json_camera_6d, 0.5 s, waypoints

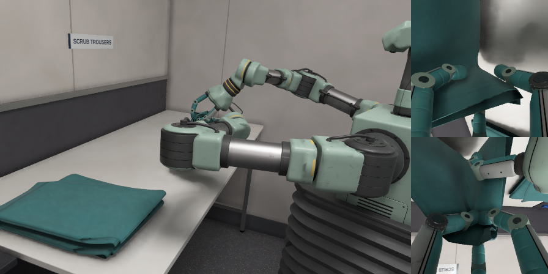R -31 -65 1054, -72 61 34, -51 -12 -85, 0, tips 0 -7 142, 4 1 140, -12 5 144. L -34 56 1071, -51 35 79, 66 75 9, 42, tips 0 31 145, 24 -14 145, -24 -14 145. Base. Camera 1299, 8 -95 -31
{"right": {"position": [-0.031, -0.065, 1.054], "rotation": [0.479, 0.783, -0.396, -0.506, -0.122, -0.854], "gripper": 0.000, "thumb": [0.000, -0.007, 0.142], "index": [0.004, 0.001, 0.140], "middle": [-0.012, 0.005, 0.144]}, "left": {"position": [-0.034, 0.056, 1.071], "rotation": [0.557, -0.565, 0.608, 0.658, 0.747, 0.091], "gripper": 0.042, "thumb": [0.000, 0.031, 0.145], "index": [0.024, -0.014, 0.145], "middle": [-0.024, -0.014, 0.145]}, "base": [0.000, 0.000, 0.000]}

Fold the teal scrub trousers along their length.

{"right": {"position": [-0.031, -0.065, 1.053], "rotation": [0.479, 0.784, -0.395, -0.506, -0.121, -0.854], "gripper": 0.026, "thumb": [0.000, 0.014, 0.128], "index": [-0.022, -0.013, 0.117], "middle": [0.021, -0.012, 0.115]}, "left": {"position": [-0.033, 0.053, 1.068], "rotation": [0.558, -0.565, 0.607, 0.657, 0.748, 0.093], "gripper": 0.022, "thumb": [0.000, 0.021, 0.143], "index": [0.013, -0.008, 0.142], "middle": [-0.013, -0.008, 0.142]}, "base": [0.000, 0.000, 0.000]}
